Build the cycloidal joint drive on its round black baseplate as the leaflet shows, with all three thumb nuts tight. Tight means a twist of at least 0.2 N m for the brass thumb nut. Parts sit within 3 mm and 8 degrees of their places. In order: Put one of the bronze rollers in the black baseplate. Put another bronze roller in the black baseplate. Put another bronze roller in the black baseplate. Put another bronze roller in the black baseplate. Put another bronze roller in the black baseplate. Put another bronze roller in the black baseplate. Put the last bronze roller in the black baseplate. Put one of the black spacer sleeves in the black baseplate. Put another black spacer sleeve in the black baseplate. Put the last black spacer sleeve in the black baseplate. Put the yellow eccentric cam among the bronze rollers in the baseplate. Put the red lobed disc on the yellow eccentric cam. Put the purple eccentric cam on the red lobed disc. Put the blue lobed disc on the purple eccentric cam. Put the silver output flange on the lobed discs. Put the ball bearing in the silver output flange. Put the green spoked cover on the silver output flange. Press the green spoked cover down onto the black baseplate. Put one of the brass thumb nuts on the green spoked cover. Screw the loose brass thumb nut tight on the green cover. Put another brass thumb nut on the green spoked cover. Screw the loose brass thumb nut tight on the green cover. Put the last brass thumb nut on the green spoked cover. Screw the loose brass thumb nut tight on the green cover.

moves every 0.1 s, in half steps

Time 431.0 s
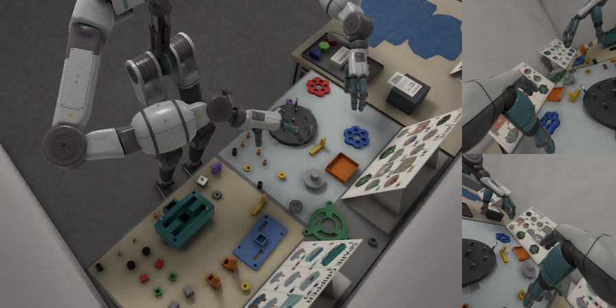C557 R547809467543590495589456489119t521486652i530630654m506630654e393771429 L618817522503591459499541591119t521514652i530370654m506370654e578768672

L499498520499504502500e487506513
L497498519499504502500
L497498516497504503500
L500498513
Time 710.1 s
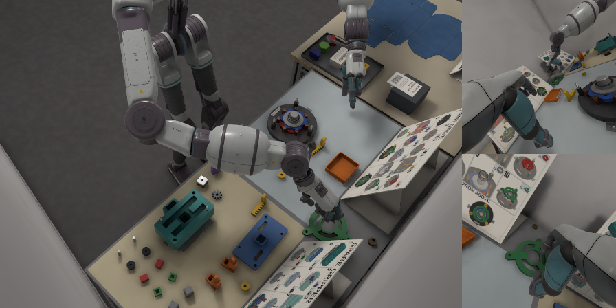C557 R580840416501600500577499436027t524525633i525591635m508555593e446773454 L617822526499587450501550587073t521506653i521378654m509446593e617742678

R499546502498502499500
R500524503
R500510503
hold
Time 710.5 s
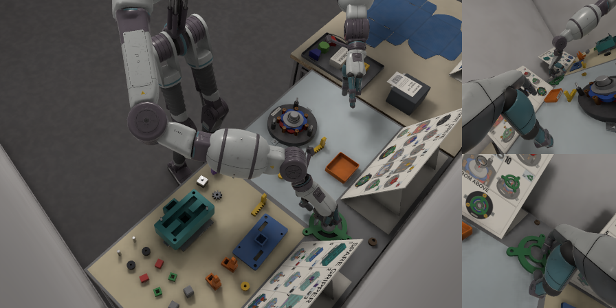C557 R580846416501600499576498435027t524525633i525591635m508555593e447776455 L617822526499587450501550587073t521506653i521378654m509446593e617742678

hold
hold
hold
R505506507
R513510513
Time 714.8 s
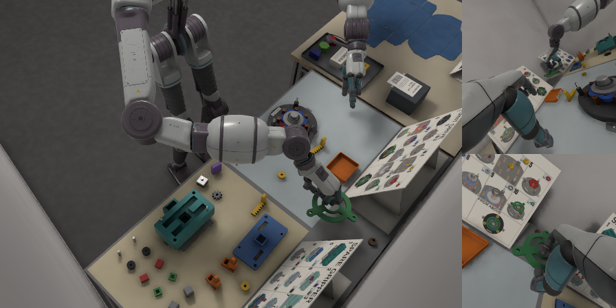C557 R580829427502600499577498436018t524532634i525584635m508556579e444771452 L617822526499587450501550587073t521506653i521378654m509446593e617742678

R484470572
R484480575502498501500
R483490577
R484494578502498501500e486504501
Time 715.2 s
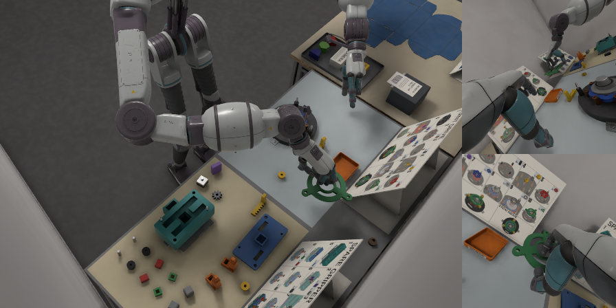C557 R577825443502600499577498437018t524532634i525584635m508556579e440772452 L617822526499587450501550587073t521506653i521378654m509446593e617742678

R483498580e487506503
R481498578500498500500e489508504
R480504580e491514505
R483502577500498500500
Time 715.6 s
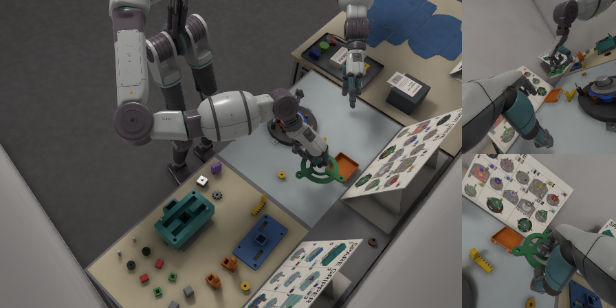C557 R573825459502600499578498438018t524532634i525584635m508556579e437774453 L617822526499587450501550587073t521506653i521378654m509446593e617742678

R483500577
R483498577502498501500
R481500578502498501500
R483502580e506512508
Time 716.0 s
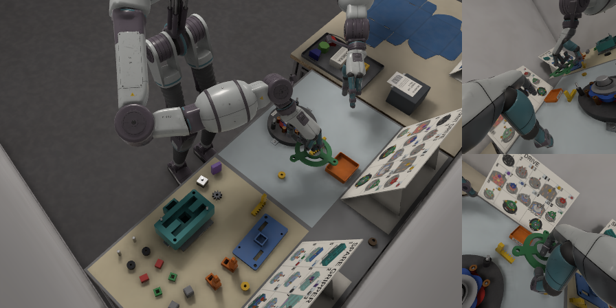C557 R569825475502600499579498438018t524532634i525584635m508556579e437778455 L617822526499587450501550587073t521506653i521378654m509446593e617742678

R483500580500498500500e509512508
R484498578500496500500e511514509
R481502578e512520510
R483500577e517520511
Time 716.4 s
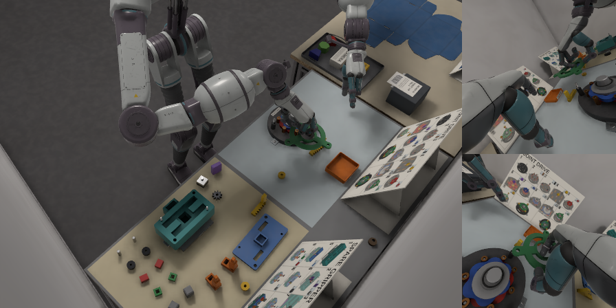C557 R566825492502600499580498440018t524532634i525584635m508556579e438781457 L617822526499587450501550587073t521506653i521378654m509446593e617742678

R483500577e518520513
R483500577500498500500e521520515
R483500580e523520516
R481502578499498502500
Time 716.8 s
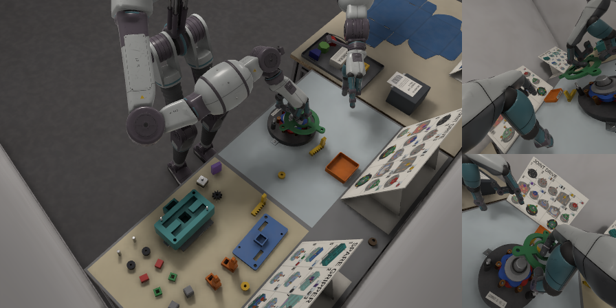C557 R562825508502600499580498440018t524532634i525584635m508556579e442786460 L617822526499587450501550587073t521506653i521378654m509446593e617742678

R482504574
R486510564500498500500
R490516549
R493522530
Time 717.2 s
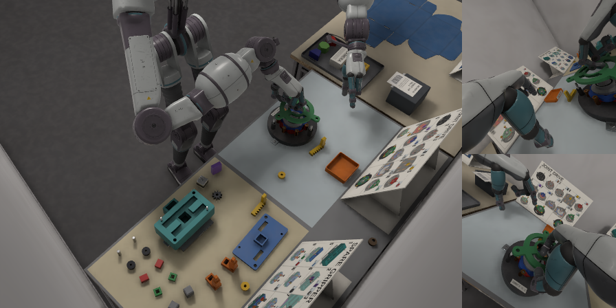C557 R559828520502600499581497441018t524532634i525584635m508556579e446791464 L617822526499587450501550587073t521506653i521378654m509446593e617742678

R496518515
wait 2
R500500500
hold
R500500500500504500500
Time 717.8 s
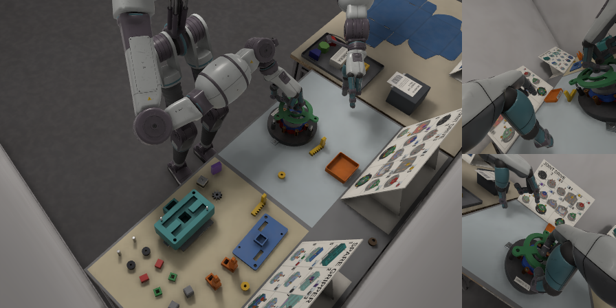C557 R559830521502600499581498441018t524532634i525584635m508556579e446793465 L617822526499587450501550587073t521506653i521378654m509446593e617742678

R500500497500510500500e509502502
R500504497500512500500e509504505
R501508498
R500510500
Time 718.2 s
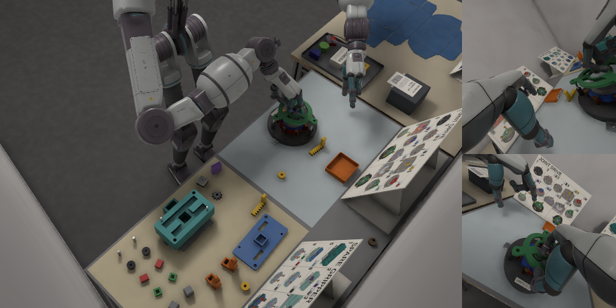C557 R559831521502600499577498436018t524532634i525584635m508556579e447794466 L617822526499587450501550587073t521506653i521378654m509446593e617742678

R500512500498500499500
R500510500
R500508500
R500506500
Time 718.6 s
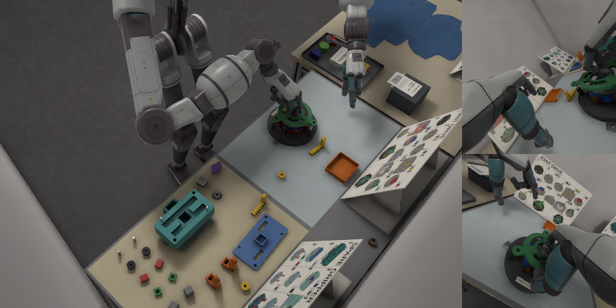C557 R559833521502600499577497436018t524532634i525584635m508556579e447795467 L617822526499587450501550587073t521506653i521378654m509446593e617742678

R500506500
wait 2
R500504500t502515494i502485494
Rt501505498i501495498
Rt500499500i500501500
hold
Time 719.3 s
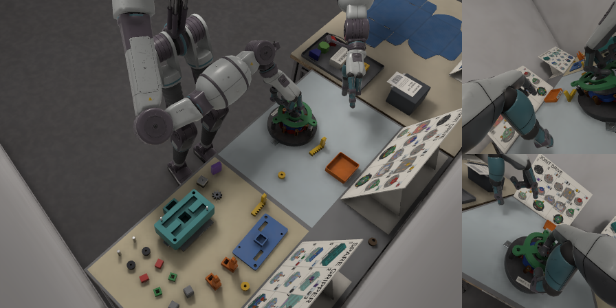C557 R559834521503600499577497436019t524531634i525585635m508556579e446795467 L617822526499587450501550587073t521506653i521378654m509446593e617742678

Rt500499500i500501500
Rt500499500i500501500
Rt500496500i500503500
Rt500492500i499507500m500499504
Ri499507500m500500507
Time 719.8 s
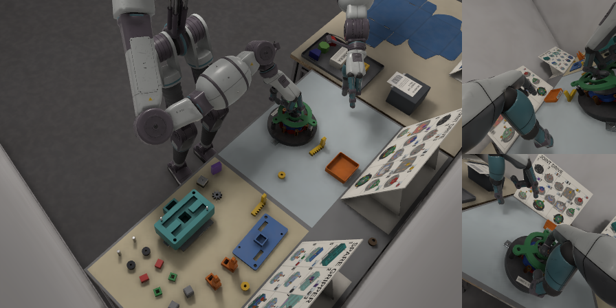C557 R559834521503600499577497436025t524526634i525589635m508555580e446795467 L617822526499587450501550587073t521506653i521378654m509446593e617742678

Rt500497500i499504500m500500507
R500496500t500501500m500500508
R500484500i500499500m500500506
R500468500m500499505
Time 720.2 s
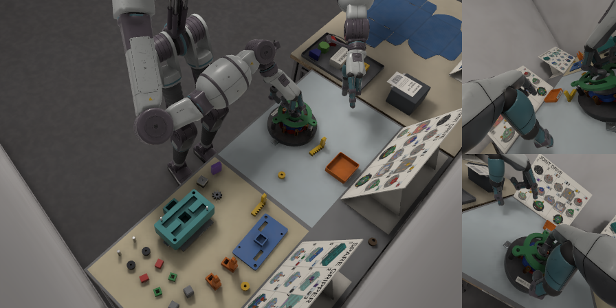C557 R559833521503600499577497436029t524524634i524593635m508555590e446795467 L617822526499587450501550587073t521506653i521378654m509446593e617742678

R500456500e516482490
R500452500m500500502e517478489
R500468500
hold
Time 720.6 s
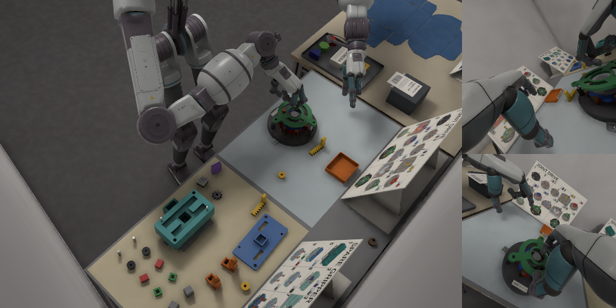C557 R559824521503600499577497436029t524524634i524592635m508554593e449792465 L617822526499587450501550587073t521506653i521378654m509446593e617742678

hold
R500500500
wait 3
Lt500502500i500498500
Lt500505500i500495500
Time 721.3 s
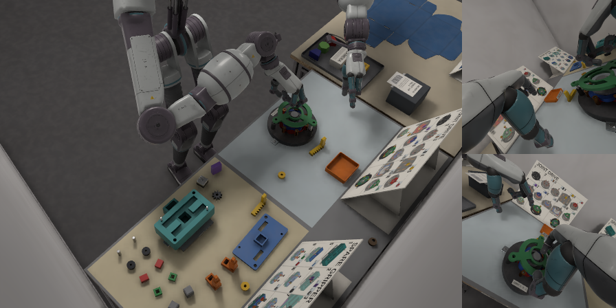C557 R559824521503600499577497436029t524524634i524592635m508555593e449792465 L617822526499587450501550587074t521506653i521378654m509446593e617742678

Lt500507499i501493499
hold
Lt500503499
hold
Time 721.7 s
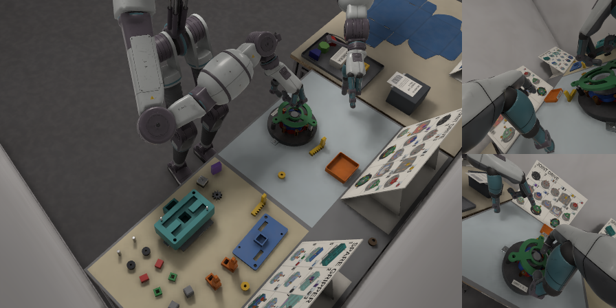C557 R559824521503600499577497436029t524524634i524592635m508555593e449792465 L617822526499587450501550587085t521514652i522371653m509446593e617742678

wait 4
Rt501498503i499503505
Rt501490513i498514515
Rt500476519i497527518
Rt498468514i499531510
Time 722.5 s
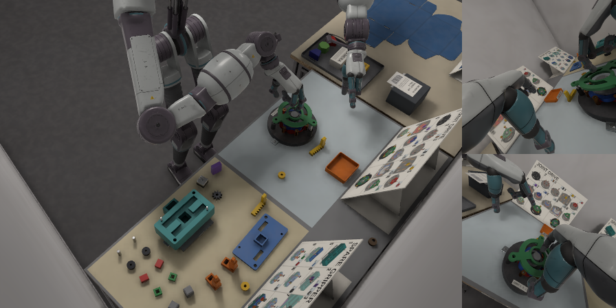C557 R559824521503600499577497436058t524506651i521616654m508555593e449792465 L617822526499587450501550587085t521514652i522371653m509446593e617742678

Rt498475505i500517503
Rt498488499i501508499
Rt499495498i500502499
Rt499498499
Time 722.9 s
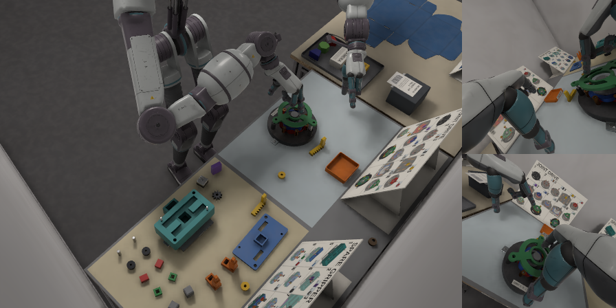C557 R559824521503600499577497436082t522488652i522626654m508555593e449792465 L617822526499587450501550587085t521514652i522371653m509446593e617742678

hold
hold
hold
hold
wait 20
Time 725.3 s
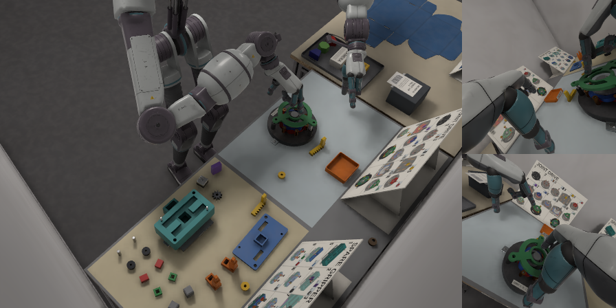C557 R559824521503600499577497436083t522486652i522625654m508555593e449792465 L617822526499587450501550587085t521514652i522371653m509446593e617742678

R498498499500502500500t500507501i500498500 L494496495502504501500t500493502i499507502
R498494496500504500500t500511501i500495500 L491494492503506500500t500490502i499511502
R498492496500504500500t500512501i500493500 L491490489506506500500t500488501i499513501
R498494496502504501500t500511501i500494499 L486494488507508501500t500489500i500511500
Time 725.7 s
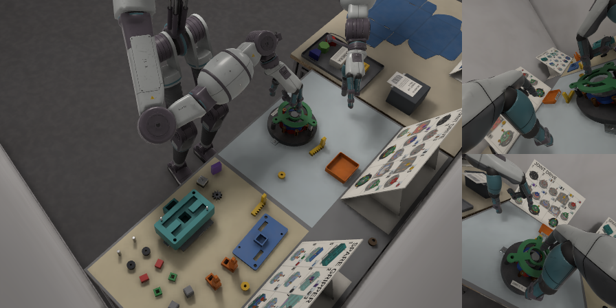C557 R559823520503600499576497435066t522498653i522615656m508555593e449792465 L615821524497588452504548588067t521502654i521384655m509446593e619737675

R497494497500506500500t500511500 L486492488508508499500t500490500i500509500
R497494495500506500500t499511500i499495499 L483492486510510498500t500490500i500509500
R497494495500506500500t499511500i499493499 L476496482511512499500t500490500i500510500
R495494491500508500500t500511500i500490499 L473498480513514497500t500490500i500510500e521430431
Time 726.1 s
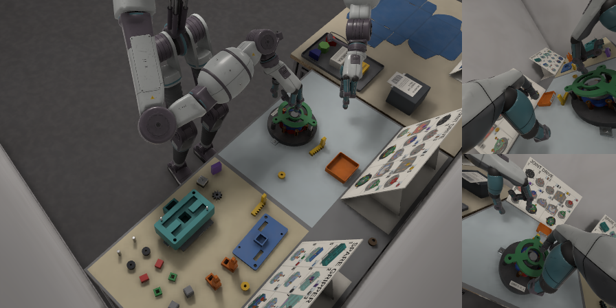C557 R558822519502600499572497431048t521512653i521607655m508555593e450792465 L611820522495591458512542590048t521490653i521397655m509446593e623725665

R493494486500510500500t500511500i500490500 L471498476514514499500t500490500i500510500e519426422
R490496484499510502500t500510500i500490500 L469498474515516497500t500491500i501511500e515420411
R490494484499510502500t500509500i500490500 L468496473515516497500t500491500i501511500e510414401
R490496484500512500500t500509500i501489500 L467498475515516497500t500491500i501506500e504424404
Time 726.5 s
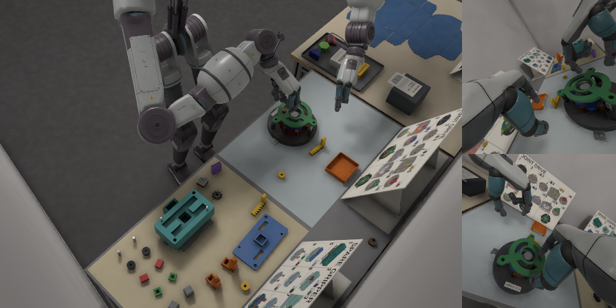C557 R556821516502600498567497426029t521524653i522594654m508555593e449792465 L605820517492594468522533592030t521478654i522410655m509446593e626710648

R489498485500512500500t500499500i500498500 L468500476514516496500t500490500i500505500e502444420
R490500487500510500500t501510498i501488498m500500498 L470500477514516496500t500500499i500504499e500462435
R493498486500510500500t501500500i500498500m500499500 L470500477513514497500t500501500i500502500e497470438
R492500485499510502500t500503500i500497500m500500501 L470498477513514497500t500499500i500501500e496470436
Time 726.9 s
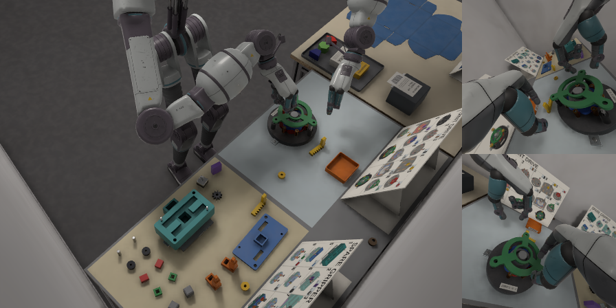C557 R554820513502600498561498421020t522529653i522586654m508554592e448793465 L598820513492597477533525591025t521475653i522413655m509446593e626702634

R490500484499512502500t500504500i500497500m500500501 L468498473512516495500t500499500e494470435
R489504483500512500500t501519496i502482496m500500497 L467502475514516493500t501494499i501505499m500500498e493474434
R491500482500510500500t500500501i500500501m500501500 L468498473512516495500t500497500i500501500m499500500e488472433
R490502484500510500500m500500501 L467500475512514495500t500498500i500502500m499500500e487472434
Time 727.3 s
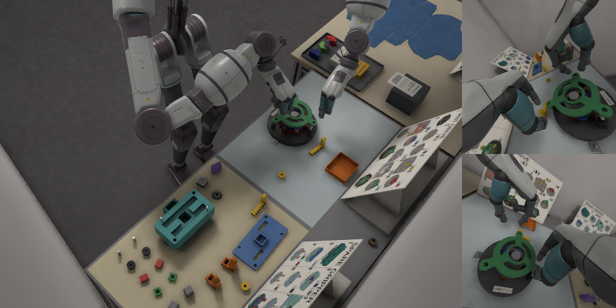C557 R552821509502600498555498416010t522537652i523580654m509554592e446793465 L592820507494599486544515588019t522470653i523415654m508446592e625696621

R490504487500510500500t499490502 L467504477512514495500t500501500i500498500m500500501e486476433
R490506487499510502500 L470506480512514495500t499500500i500499500e486480436
R493502486497510500500 L478504479509512495500t500499500e485482446
R495506491500508500500 L482510485508510496500t500499500e489490454
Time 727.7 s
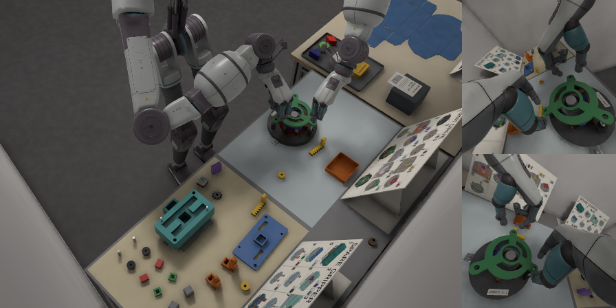C557 R550822506501600498548497412019t521530653i523586655m509554593e445794466 L586821504496600495553507585020t521470653i523414655m508446593e622692608

R496506492500506500500 L485510490507508495500e491496464
R497508495500506500500 L488510493505508497500e493500474
R498506496500506500500 L494504495e496500483
R497508497500506500500 L498504499501502498500e498500493
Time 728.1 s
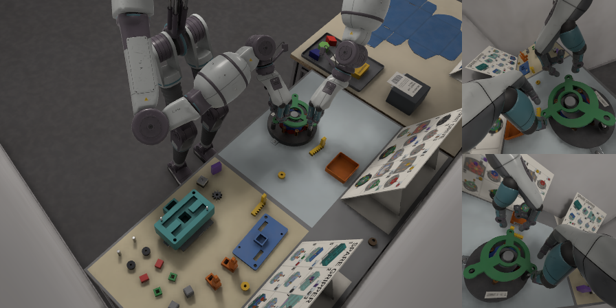C557 R549823505501600498545498410019t521530653i523586655m509554593e444794466 L584823502498600498556503583019t521470653i523414655m508446593e620691602

Le501502498
hold
hold
hold
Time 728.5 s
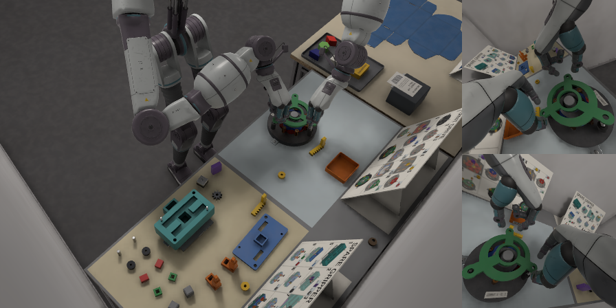C557 R549823505501600498544497410019t521530653i523586655m509554593e444795466 L584823502499600498556502582019t521470653i523414655m508446593e620691602

R502506501 L500504500499500502500
R503514503499502502500 L500512500
R503520503 L502518501
R503520503 L500520500
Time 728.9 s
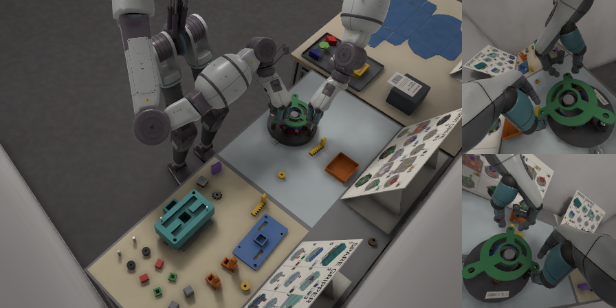C557 R550826505501600497543497410019t521530653i523586655m509554593e445796467 L584825502498600497556503582019t521470653i523414655m508446593e621694602

R500520500 L500520500
R498520499e492500501 L498520499
R498518499e493498499 L500518500
R500516500 L500516500
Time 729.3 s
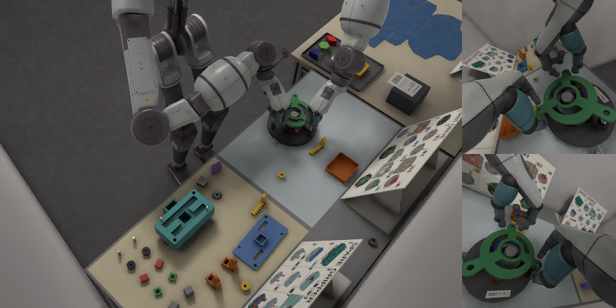C557 R550830505501600497543497410019t521530653i523586655m509554593e443797468 L584829502498600497557503582019t521470653i523414655m508446593e621697601

hold
hold
hold
hold
